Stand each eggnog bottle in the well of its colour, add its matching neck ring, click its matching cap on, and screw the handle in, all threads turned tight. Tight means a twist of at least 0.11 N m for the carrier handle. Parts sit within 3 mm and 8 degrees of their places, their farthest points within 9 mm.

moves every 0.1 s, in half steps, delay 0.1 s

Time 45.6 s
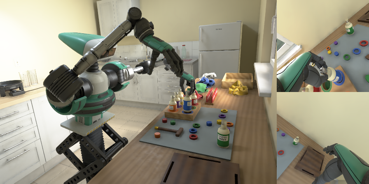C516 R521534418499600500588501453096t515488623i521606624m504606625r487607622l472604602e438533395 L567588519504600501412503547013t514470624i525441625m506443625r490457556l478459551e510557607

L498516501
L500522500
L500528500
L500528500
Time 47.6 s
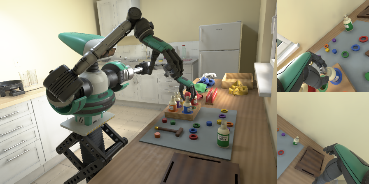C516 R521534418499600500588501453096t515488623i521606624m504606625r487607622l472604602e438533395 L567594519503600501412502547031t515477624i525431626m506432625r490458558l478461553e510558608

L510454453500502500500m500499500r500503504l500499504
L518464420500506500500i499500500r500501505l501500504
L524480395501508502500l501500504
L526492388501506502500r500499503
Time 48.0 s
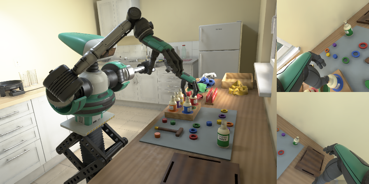C516 R521534418499600500588501453096t515488623i521606624m504606625r487607622l472604602e438533395 L569588508503600501413502550030t515476624i523430625m506431625r490460564l479460558e520555597

L526500388498506501500
L524502389498506501500r500500501
L527500390498508501500e538488399
L526500388
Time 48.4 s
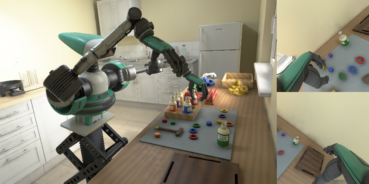C516 R521534418499600500588501453096t515488623i521606624m504606625r487607622l472604602e438533395 L575588483501600501416500554030t515476624i523430626m506431625r490460566l479461559e530553576

L526498388497506499500
L524502389498508501500
L527500390498508501500
L527502390497506499500
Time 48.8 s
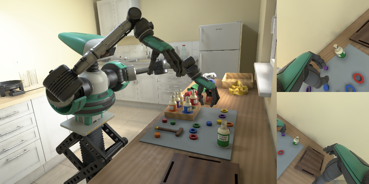C516 R521534417499600500588501453096t515488623i521606624m504606625r487607622l472604602e438533395 L580587463500600501418499558030t515476624i523430626m506431625r490460566l479461559e533552554

L527502390497506499500
L526502393497506499500
L521512417499504498500
L514522447499504498500
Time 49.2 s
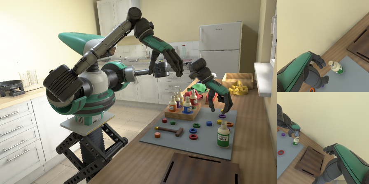C516 R521534417499600500588501453096t515488623i521606624m504606625r487607622l472604602e438533395 L585588441499600500421499561030t515476624i523430626m506431625r490460566l479461559e529552531

L508518479
L504506494
hold
hold
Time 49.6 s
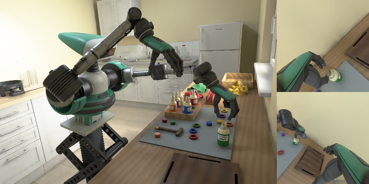C516 R521534418499600500588501453096t515488623i521606624m504606625r487607622l472604602e438533395 L586591437500600500422500562030t515476624i523430626m506431625r490460566l479461559e528553527

hold
L500518500
L502534499e503508501
L503546501
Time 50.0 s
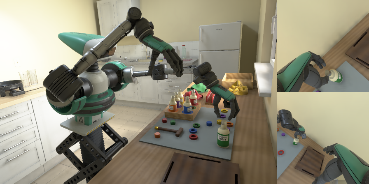C516 R521534417499600500588501453096t515488623i521606624m504606625r487607622l472604602e438533395 L586593437500600500422500562030t515476624i523430626m506431625r490460566l479461559e528555527

L503542501
L500528500
hold
hold
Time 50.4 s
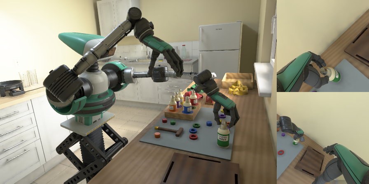C516 R521534417499600500588501453096t515488623i521606624m504606625r487607622l472604602e438533395 L587600437500600500422500562030t515476624i523430626m506431625r490460566l479461559e529557528

L498500501
hold
hold
hold
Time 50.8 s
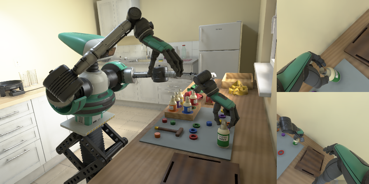C516 R521534417499600500588501453096t515488623i521606624m504606625r487607622l472604602e438533395 L586600437500600500422500562030t515476624i523430626m506431625r490460566l479461559e529557528

Lt500497500i500504500m500503500
Lt500495500i500506500m500505500
Lt500495500i500506500
Lt500496500i500506500m500505500
Lt500501500i500506500m500505500
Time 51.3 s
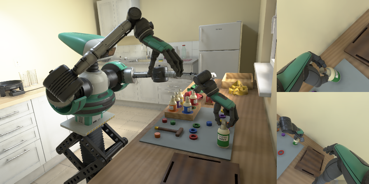C516 R521534417499600500588501453096t515488623i521606624m504606625r487607622l472604602e438533395 L586600437500600500422500562019t515471625i523438626m506437625r490460566l479461559e529557528

Li500506500m500505500
Li500501499m500505500
Lm500505500
Lm500505500
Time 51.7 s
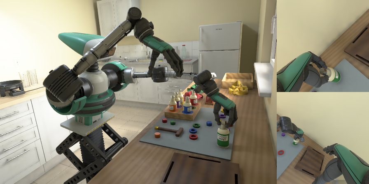C516 R521534417499600500588501453096t515488623i521606624m504606625r487607622l472604602e438533395 L587600437500600500422500562018t515474625i524440625m506442626r490460566l479461559e529557528

Lt501492498i500505499m500502498r500500499
Lt501487497i499507499m500503498r500500497l500500497
hold
L498494501t500488497i499507498m499505497r500500497l501500497
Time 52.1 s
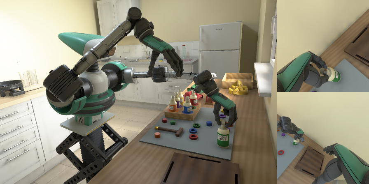C516 R521534417499600500588501453096t515488623i521606624m504606625r487607622l472604602e438533395 L587600437500600500422500562015t515471624i524441626m507441625r490460563l479461557e529557528

L498478507t501488497r500500497l501499498
L498458520r500500497l501499498
L496444552500496500500t502486496i498508497r500500497l500500498
L491442583500494500500t502485496i498509497m500506498r500500497l500500498
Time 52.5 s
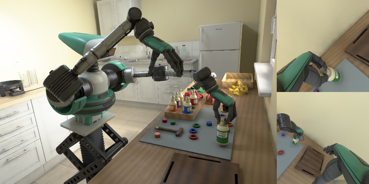C516 R521534417499600500588501453096t515488623i521606624m504606625r487607622l472604602e438533395 L586594441500600500421500562014t515471624i524441626m506442624r491460560l479460554e530554533

L490446604500494500500t502483495i498510497l500500498e519478609
L489448607500496500500r500499498l500499498e512476606
L487450607501496502500
L486452606501494502500m500507497r499499499l500499499
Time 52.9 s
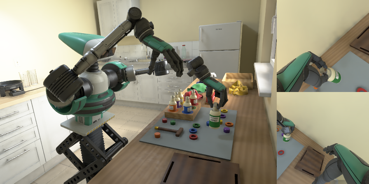C516 R521534418499600500588501453096t515488623i521606624m504606625r487607622l472604602e438533395 L584583464500600499419501558014t515471624i524442626m506442625r491459558l479459552e533550554

L488452605501494502500
L488450605501496502500i497510496r499499499l500499499
L489450607501496502500
L489450607501496502500
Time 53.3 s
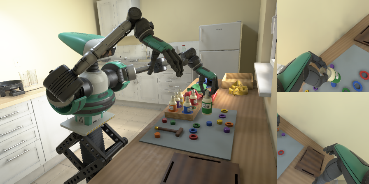C516 R521534417499600500588501453096t515488623i521606624m504606625r487607622l472604602e438533395 L582574485500600499417501555014t515471624i523441626m506443625r490459557l478458551e530549573

L488450605501494502500m499506497r500498499e471490579
L488450605502494499500e467488574
L488452605502494499500
L488450605501496502500
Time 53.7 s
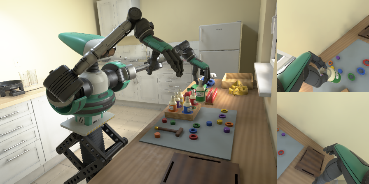C516 R521534417499600500588501453096t515488623i521606624m504606625r487607622l472604602e438532395 L580565503501600500415501552014t515471624i523441626m506443625r490457556l478458551e524548588

L487452607501496502500
L488454605501496502500
L488474605500494500500
L489502601500494500500
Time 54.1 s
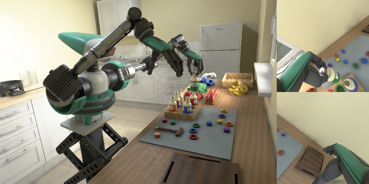C516 R521534417499600500588501453096t515488623i521606624m504606625r487607622l472604602e438533395 L578557524500600499413501549014t515471624i523441626m505443625r490457556l478458551e516549600

L491548576
L496582546
L499608517
L499608504
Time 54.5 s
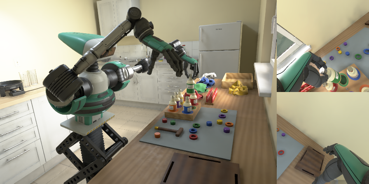C516 R521534418499600500588501453096t515488623i521606624m504606625r487607622l472604602e438533395 L577572535500600499412501548014t515471624i523441626m505443625r490457556l478458551e507555610

L499590498
L500564500500498500500
L498534501
Lt501484495i498511496m500505498
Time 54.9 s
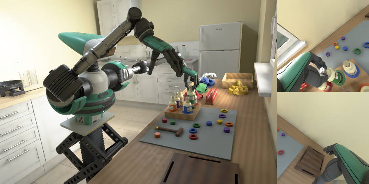C516 R521534418499600500588501453096t515488623i521606624m504606625r487607622l472604602e438533395 L577587535500600500412500547014t515471624i523441626m505443625r490457556l478458551e504557613

hold
hold
L497502499497500499500
L495506497495500497500
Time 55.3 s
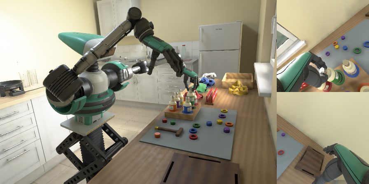C516 R521534417499600500588501453096t515488623i521606624m504606625r487607622l472604602e438533395 L576587535500600499412501547014t514471624i523441626m505442625r490457556l478458551e504557613

L495510497
L497510499
L498514501
L500520500
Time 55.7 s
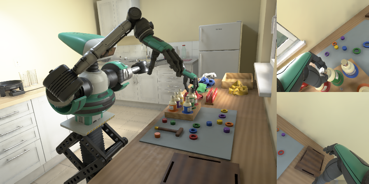C516 R521534418499600500588501453096t515488623i521606624m504606625r487607622l472604602e438533395 L576590535501600497412502547014t514471624i523441626m505442625r490457556l478458551e502557614

L500526500
L498530501
L498526501
L498518501
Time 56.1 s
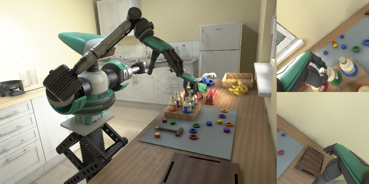C516 R521534418499600500588501453096t515488623i521606624m504606625r487607622l472604602e438533395 L576596535501600497412502547014t514471624i523441626m505442625r490457556l478458551e502558614

L500508500
Li498512495
L500500500
hold
